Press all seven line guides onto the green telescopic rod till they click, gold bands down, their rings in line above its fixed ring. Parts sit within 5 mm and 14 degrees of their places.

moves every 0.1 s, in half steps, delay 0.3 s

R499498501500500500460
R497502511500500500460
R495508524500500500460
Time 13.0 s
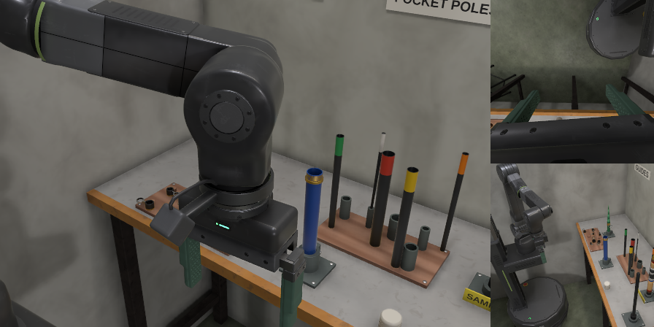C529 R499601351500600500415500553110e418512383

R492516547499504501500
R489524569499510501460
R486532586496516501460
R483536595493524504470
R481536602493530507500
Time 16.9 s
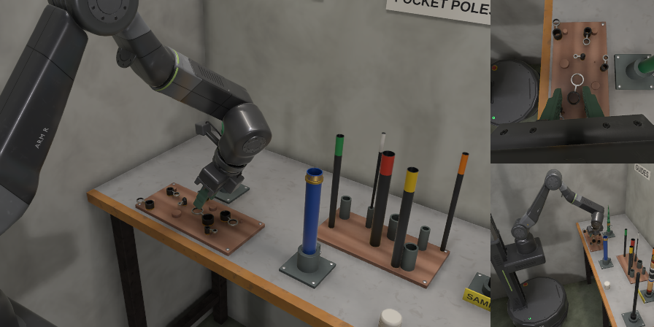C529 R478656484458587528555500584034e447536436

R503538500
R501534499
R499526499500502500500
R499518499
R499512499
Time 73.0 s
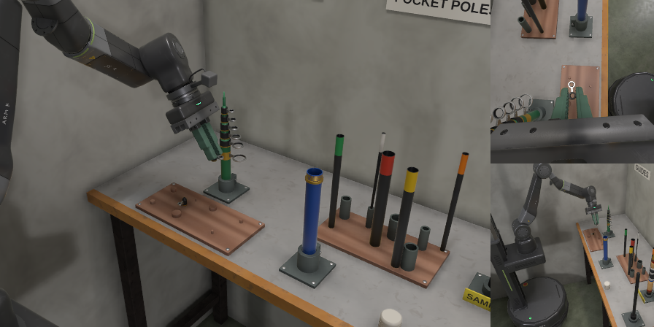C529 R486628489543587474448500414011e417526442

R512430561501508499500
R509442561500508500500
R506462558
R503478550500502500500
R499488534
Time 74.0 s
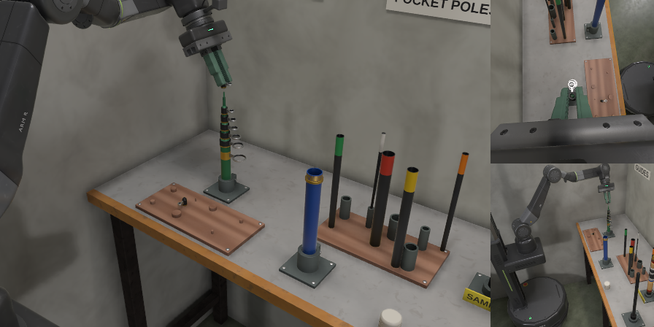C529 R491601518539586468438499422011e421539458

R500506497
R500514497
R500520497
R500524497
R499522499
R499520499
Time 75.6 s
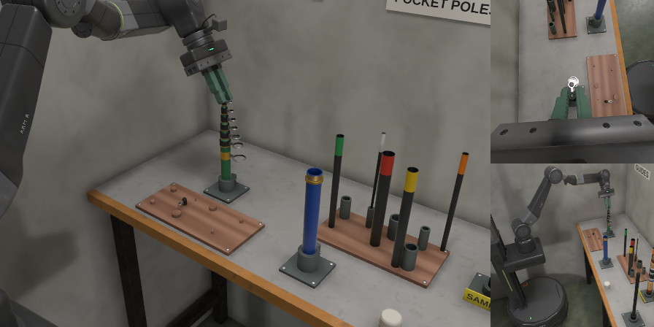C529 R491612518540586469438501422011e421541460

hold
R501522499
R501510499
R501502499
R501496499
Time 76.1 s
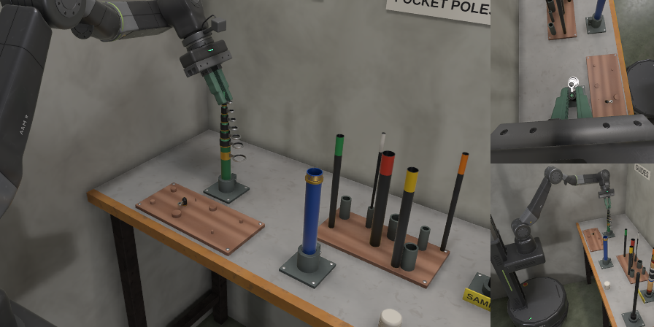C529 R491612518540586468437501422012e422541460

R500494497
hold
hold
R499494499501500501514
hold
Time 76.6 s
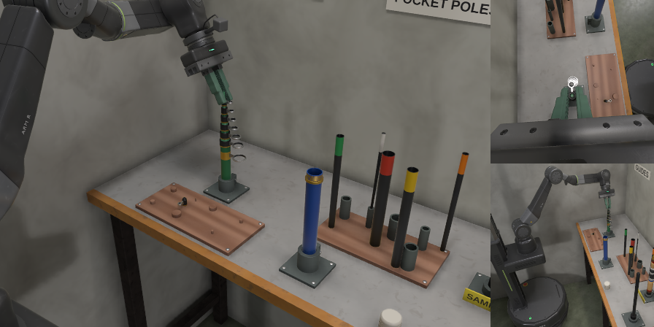C529 R491612518539586468437499422011e422541460

hold
hold
hold
R500500497500500500500
R496504501
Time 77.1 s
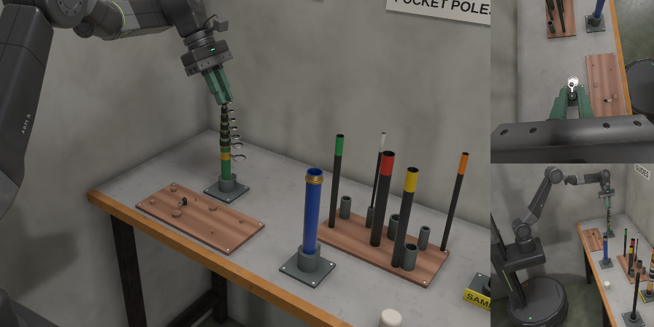C529 R491612518539587469437500422025e422541460

R484510510500502500500
R469520514503510503500
R453534512507522507500
R445544501510536510500
R445552484513548510500
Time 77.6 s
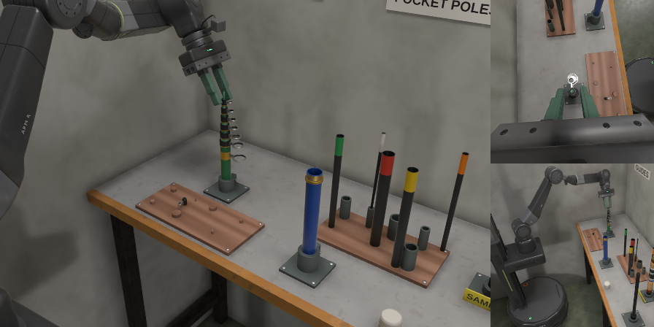C529 R488613520538587468436500423025e421541461

R450554471511556509500
R455552465513558507500
R461554463511556506500
R465552461513556504500
R471552464513558502500
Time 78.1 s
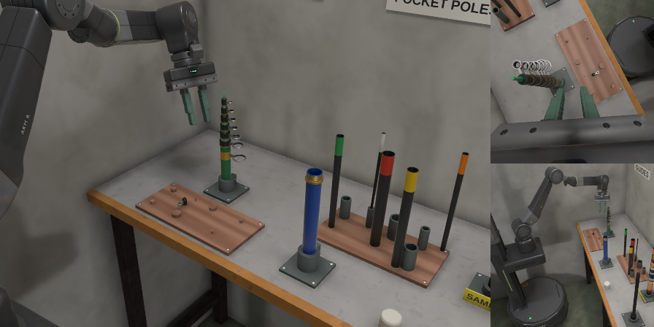C529 R473628516515593466408500461025e420542461

R475552466511558500500
R479554467510558502500
R485552467508558500500
R489552469506556497500
R495552474504552499500
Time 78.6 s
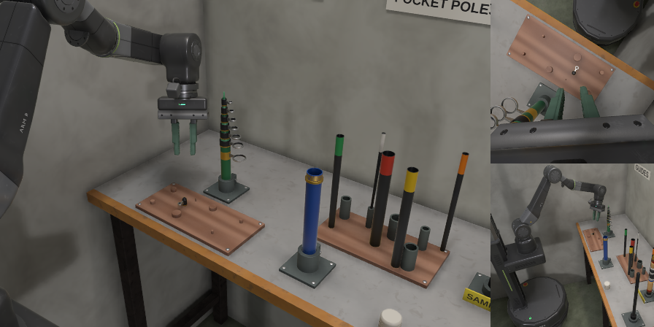C529 R466642507498596473400500509025e422539458

R500550480501544501500
R502546484499536501500
R502538490500524500500
R500528494500510500500
R500514497500504500500
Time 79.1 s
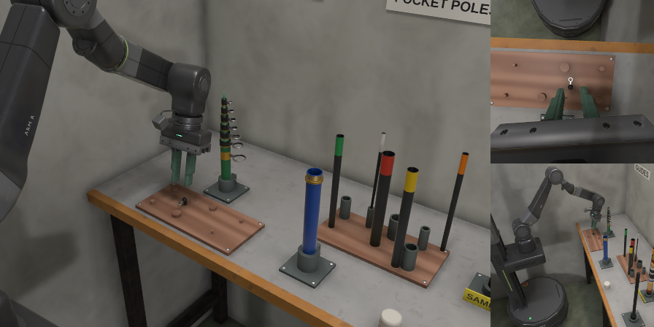C529 R464656501487597480416500555025e426540457

hold
R500500497
hold
hold
R500508500
R500520500
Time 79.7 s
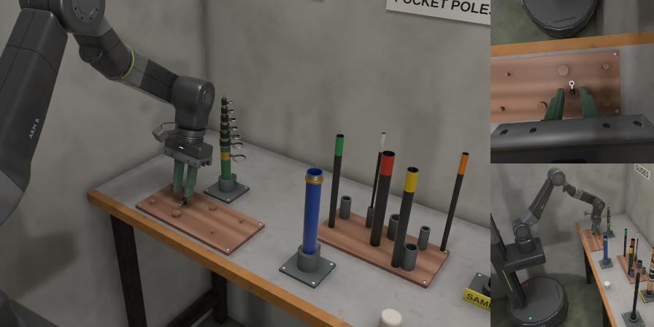C529 R465662499485597481421500562025e429543458

R499526499
R500524497
R500518497
R499512499
hold
R499500499
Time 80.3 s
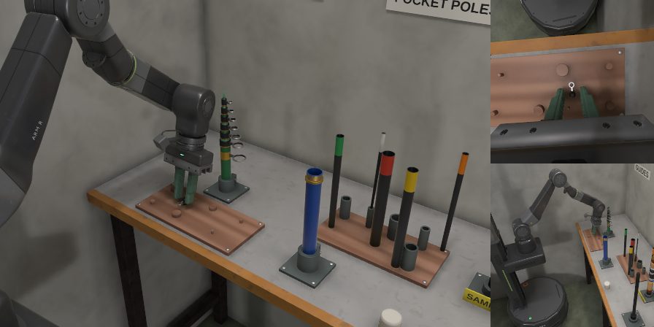C529 R465667500485597481421500562025e430545461

R499498499500500500475
hold
hold
hold
hold
hold
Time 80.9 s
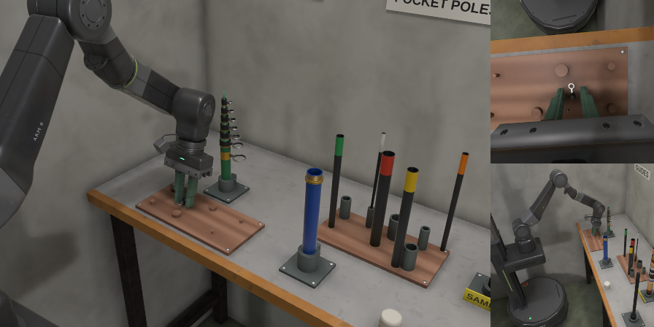C529 R465669500485597481421500562019e430546461

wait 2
R501484499
R501466499500498500500
R500442500501490499500
R501424501501480499500
R504410504503464497500
R507408507506450497500
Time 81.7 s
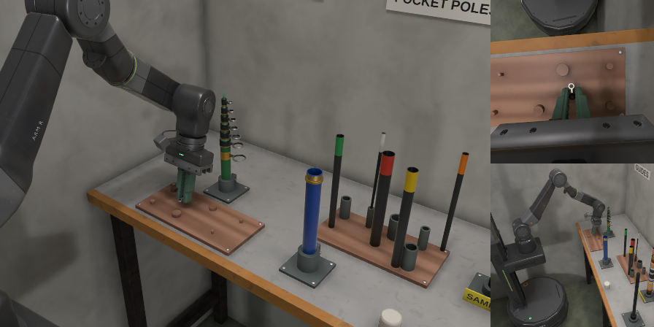C529 R465664500485597481420500560010e428542459

R510410510506444497500
R515414513504442499500
R520416517503440500500
R522420517500440500500
R527420519497440500500
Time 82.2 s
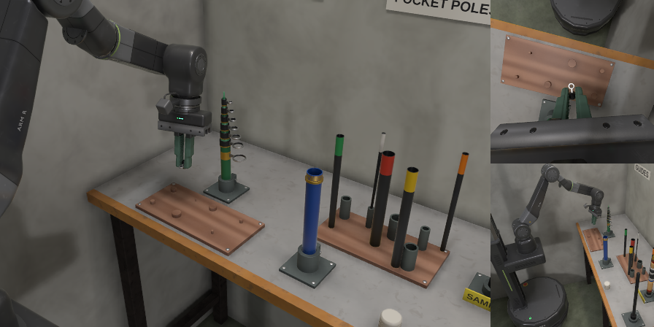C529 R467640502495598481403500523010e422532450

R529422522496440499500
R532424525496440499500
R535426525499440499500
R541434527499442499500
R543444528497446497500
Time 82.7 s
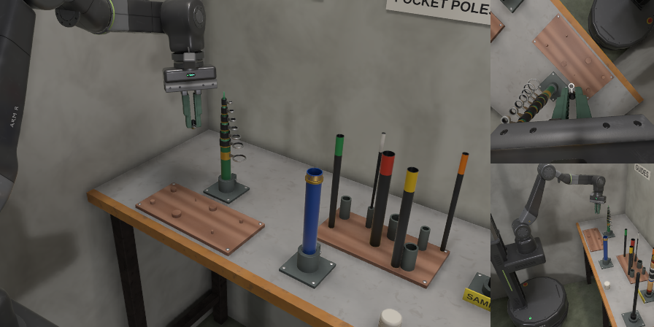C529 R473620507506598480404500471010e420531448

R545462526497456497500
R543474525499468499500
R534488517499482499500
R522496512
R510498504501498499500
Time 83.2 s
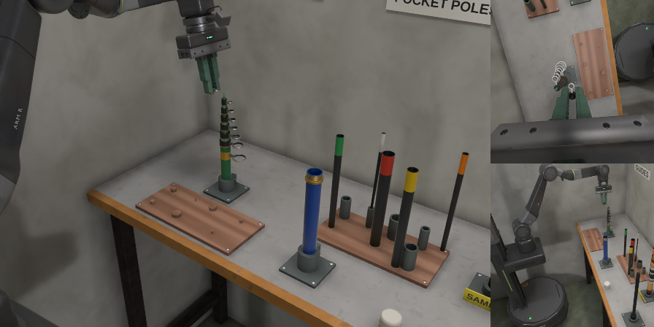C529 R485603515517597484431500428010e422533450

hold
hold
hold
R500504497
R500510497500502500500
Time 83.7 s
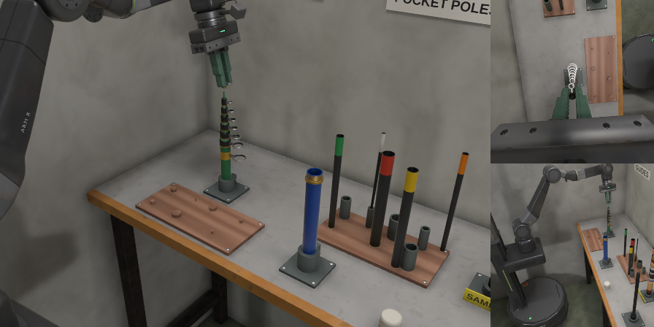C529 R490602518519597485438500422010e425536453

R500512497
R499512499
R499514499
R499514499
R500516497
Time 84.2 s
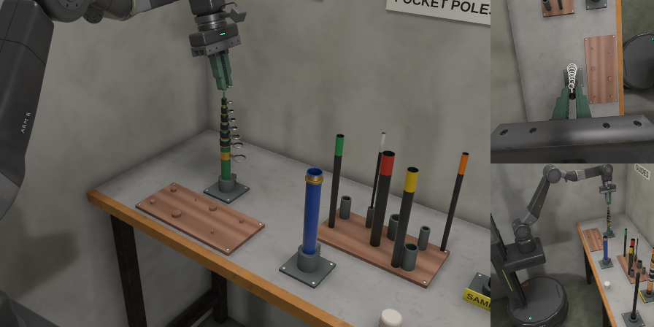C529 R490604518518597485437500422010e425536453

R500514497
R500516497
R499524499
R500532500
R500536500
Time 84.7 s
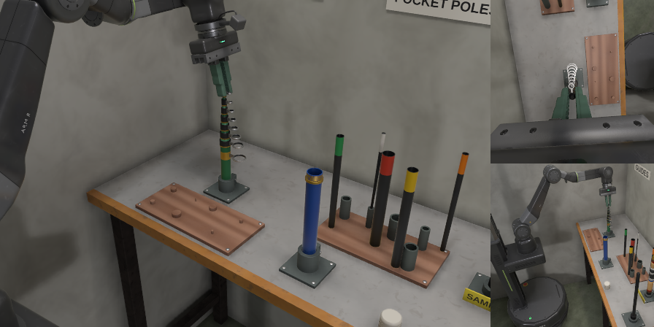C529 R490608518519597485437500422010e425537454

R500538500
hold
R501536499
hold
R501534499
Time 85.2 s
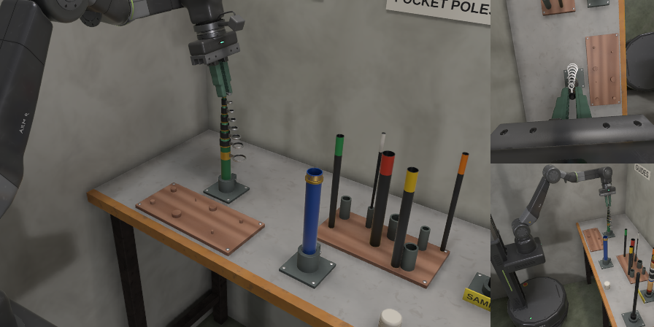C529 R490608518520597485437501422010e425537454

R501522499
R501510499
R501502499
R501496499
R501494499
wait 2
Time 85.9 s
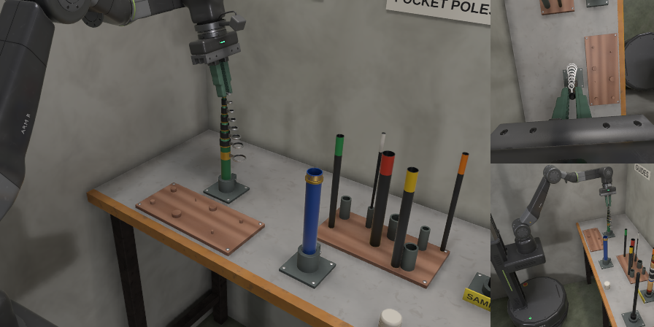C529 R490608518519597484437500422010e425537454

R501494499500500500516
hold
hold
hold
hold
hold
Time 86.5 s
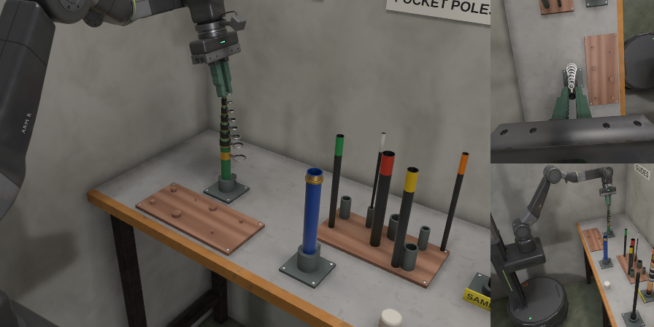C529 R490608518518597484437499422018e425537454

R497492497500500500540
R497478497501500499540
R496458501501500499540
R491436506500500500540
R480430514500500500540
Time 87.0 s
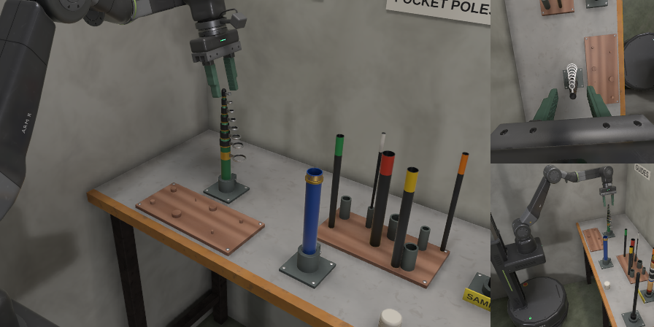C529 R491606518518597484437500423058e425537454

R467438524500500500540
R466452525500500500538
R474470519
R486484508
hold
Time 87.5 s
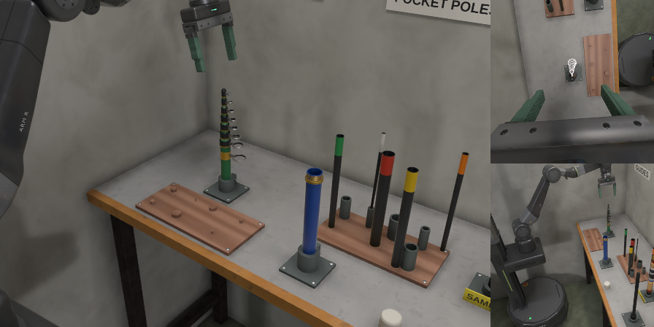C529 R485590522519597485437500422104e423537454

hold
hold
hold
hold
hold
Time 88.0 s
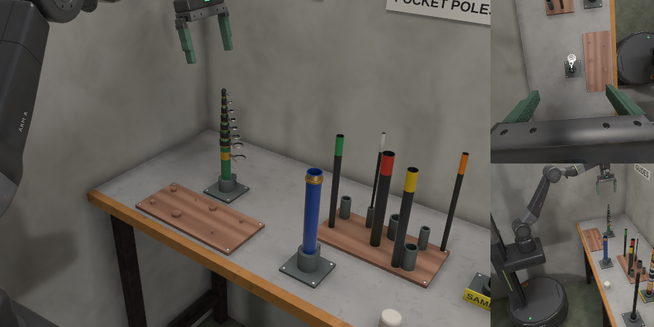C529 R483587524519597485437500422110e422538456

hold
hold
hold
R499498499
hold
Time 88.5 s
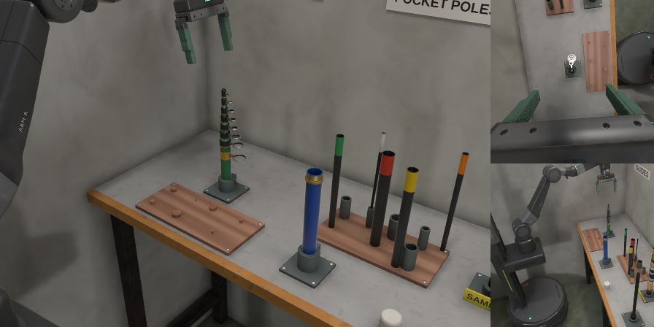C529 R483587524519597485437500422110e422538456

done
